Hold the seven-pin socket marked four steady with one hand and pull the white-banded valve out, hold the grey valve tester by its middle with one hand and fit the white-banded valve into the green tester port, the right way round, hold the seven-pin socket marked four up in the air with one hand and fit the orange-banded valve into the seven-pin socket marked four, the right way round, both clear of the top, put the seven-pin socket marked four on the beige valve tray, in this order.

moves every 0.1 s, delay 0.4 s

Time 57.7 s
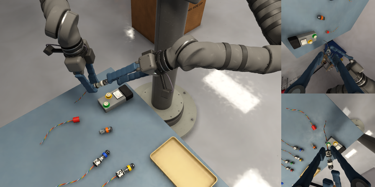C553 R461662379517599498509500600018e425602460 L479650378416553508449427455036e616627383

hold
L498501500
L495503501500499500500
L490506501
L485509502499499500500
L482511501
L481512502
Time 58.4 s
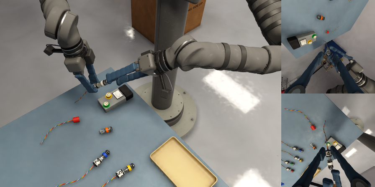C553 R461662379517598498509500600018e425602460 L478650378416553508449427455036e615627383

L483511501
L485510501
L489507501
hold
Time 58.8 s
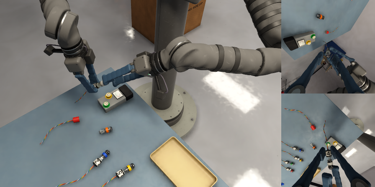C553 R461662379517598498509500600018e425602460 L473653378416553507450426455036e610630383

hold
hold
hold
L499500501500500500464
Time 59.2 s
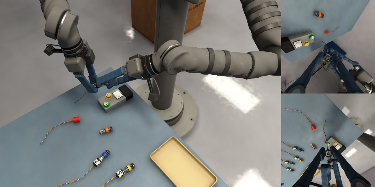C553 R461662379517598498509500600018e425602460 L469656378416553507450426455036e606633383

hold
hold
L500500500
hold
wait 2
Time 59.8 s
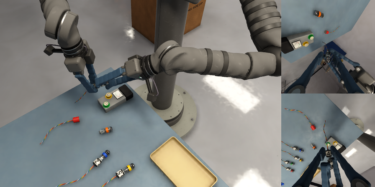C553 R461662379517598498509500600018e425602460 L468656379416553507450426455036e606633383

hold
hold
hold
L501499500
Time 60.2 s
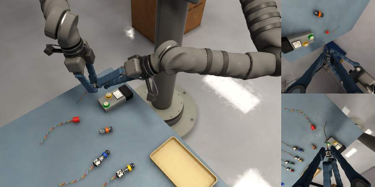C553 R461662379517598498509500600018e425602460 L468656379416553507450426455017e606633383

L503499499
L505497499
L508495499
L510493499
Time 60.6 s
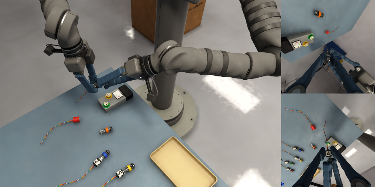C553 R461662379517598498509500600018e425602460 L468656379416553507450426455017e606633383

L513492499
L517489498
L520488498
L517489498
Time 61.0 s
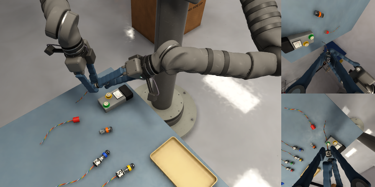C553 R462662379518598498509500600018e425602460 L469656379416553507450426455017e607632383

L512493499
L507495499
L503498500
hold
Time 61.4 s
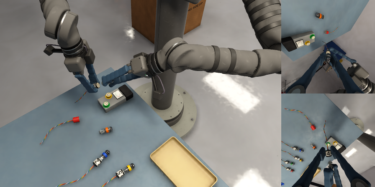C553 R461662379517598498509500600018e425602460 L474653378416553506450426455017e612629383

hold
hold
hold
hold
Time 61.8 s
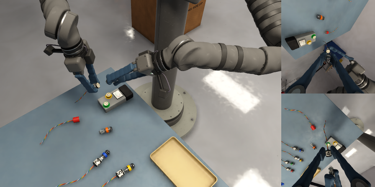C553 R461662379517598498509500600018e425602460 L477651378416553507450426455017e614628383

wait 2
R501502506499498502500
R503504513498496505500e492505508
R505509526497491510500
R506514538496485516500
R503522544495479522500
R498528544495476526500
R490535535496475528500
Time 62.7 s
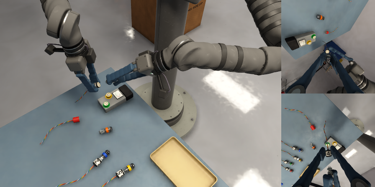C553 R462663382514599497506502600018e422604462 L477651378416553507450426455017e614628383

R484540524498477527500e501487497
R482542513499481523500e507485490
R483542505500486517500e510490488
R488537502500491510500e510496490
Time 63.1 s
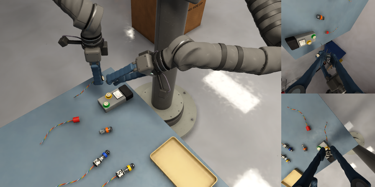C553 R463669393494600492486507599018e418603466 L477651378416553507450426455017e614628383

R494532500e508501492
R498524500e506503495
R500517500500500500518
R500509501500500500500
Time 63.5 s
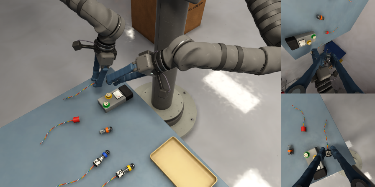C553 R457684400468594486461501592018e420599464 L477651378416553506450426455017e614628383

R500504500
hold
hold
hold
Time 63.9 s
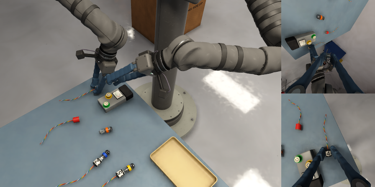C553 R456692400466593485459500591018e422600462 L477651378416553507450426455017e614628383

hold
hold
R500499499 L502501498499501498500
R500494499 L503502496497502495500
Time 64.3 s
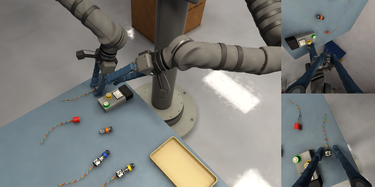C553 R456692400466593485458500591035e421600462 L477651378416553507450426455017e614628383

R500485500 L506504493494504489500
R500476503500500500540 L508506491492506482500
R501472511499499501540 L508508490489508476500
R503472519499497502540 L506511490488510472500
R510477526498494503540 L502513493487512469500
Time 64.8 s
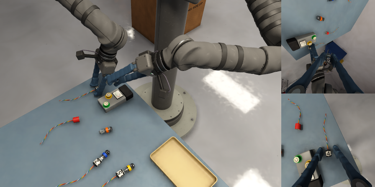C553 R456691400466593485458500591036e421599462 L477652377417556507447427457017e614627383

R516483526497492504540 L499515495488513468500
R525491513497490505538 L493516499489514468500
R532496496497490506500 L488518503490514468500
R535500474498491506500e537491468 L483520507491515469500
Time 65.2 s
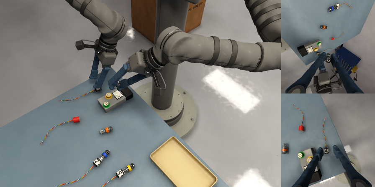C553 R457681405465592482456501590052e419591464 L479655374438579506423442474017e602617375

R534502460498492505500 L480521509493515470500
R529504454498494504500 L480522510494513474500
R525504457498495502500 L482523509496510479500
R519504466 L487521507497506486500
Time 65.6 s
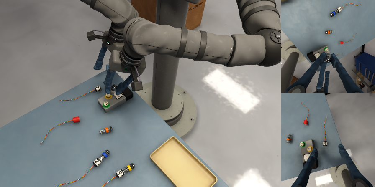C553 R466679405462589475446501584080e424588459 L476662374471596503405471493017e578606370

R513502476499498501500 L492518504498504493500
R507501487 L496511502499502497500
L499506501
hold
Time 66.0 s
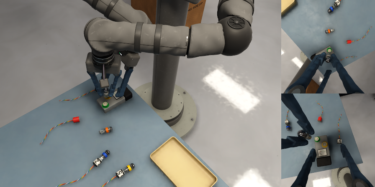C553 R474680393460587471441500581090e435588452 L470668377495600501400495506017e559600372

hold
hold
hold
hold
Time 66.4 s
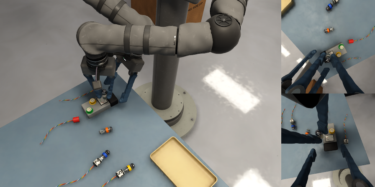C553 R477681388460587471441500580090e440589449 L469672378500600500400500508017e552600374

R494500497499500501500 L495500498
R487500494498500502500 L489500495
R474501488496501505500 L478500490500501500500
R464502483495501507500 L468500486
R461508482494501507500 L463500484499502501500
R464513484495501507500 L464499484499502501500
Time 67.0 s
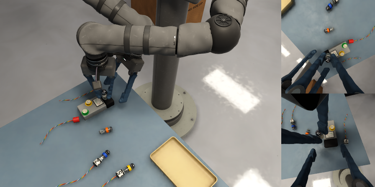C553 R476681388459586470441500580090e439589449 L468672378500600500400500508017e551600374

R475520489496501505500 L473499488
R486522493e500519501 L483499492
R495520497 L491500496
R498515499
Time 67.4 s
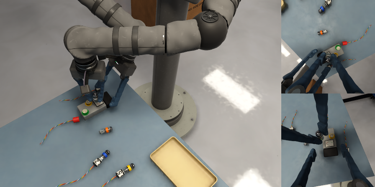C553 R465682383453582466442500581090e437590450 L458672373500600500400500510017e540599379

R499509500
hold
hold
R501501500500500500460
